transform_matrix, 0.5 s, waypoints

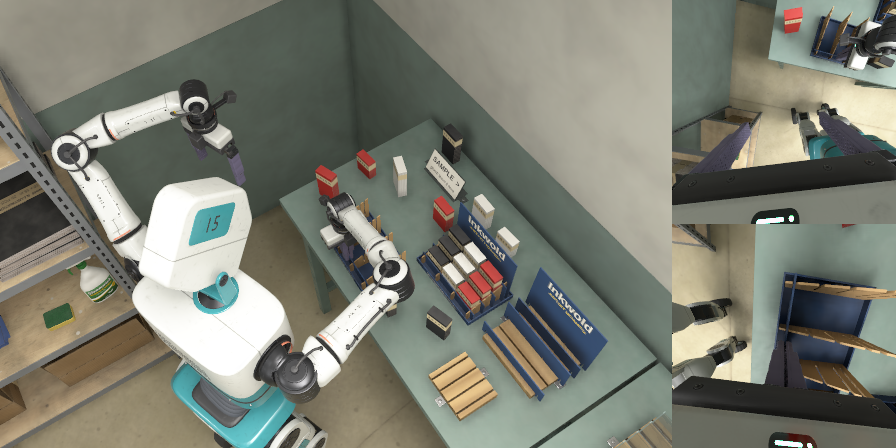R 485 -5 42, 0 0 -100, 93 -38 0, 2. L 347 270 412, 0 0 -100, 0 -100 0, 128. Base. Camera -188 -675 1716, 37 39 -84, 62 -78 -8
right matrix: 0.380 0.925 0.000 0.485 0.925 -0.380 0.000 -0.005 0.000 0.000 -1.000 0.042; gripper: 0.002
left matrix: 1.000 -0.001 0.001 0.347 -0.001 -1.000 0.000 0.270 0.001 0.000 -1.000 0.412; gripper: 0.128
base: 0.000 0.000 0.000

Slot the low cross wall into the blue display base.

right matrix: 0.380 0.925 -0.001 0.485 0.925 -0.380 0.001 -0.005 0.000 -0.001 -1.000 0.054; gripper: 0.014
